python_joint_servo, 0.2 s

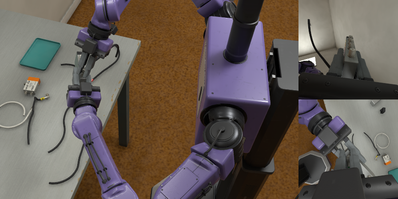R joints 131 28 71 105 -47 -64 13, 486 32 1154, 31 41 -86, 94 -28 21, 12. L joints 76 57 94 117 7 -15 -115, 506 3 1110, 31 -95 0, 92 29 26, 24. Torso joints 762. Camera 231 833 2049, 4 -63 -78, -99 -11 4
right.servo_j([2.293, 0.486, 1.246, 1.829, -0.828, -1.120, 0.234])
right.gripper.move(0.012)
left.servo_j([1.326, 0.998, 1.645, 2.033, 0.130, -0.266, -2.011])
left.gripper.move(0.024)
torso.move(0.762)

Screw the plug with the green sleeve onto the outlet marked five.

right.servo_j([2.500, 0.384, 1.083, 1.898, -0.929, -0.991, 0.889])
right.gripper.move(0.000)
left.servo_j([1.318, 0.999, 1.652, 2.038, 0.130, -0.260, -2.019])
left.gripper.move(0.000)
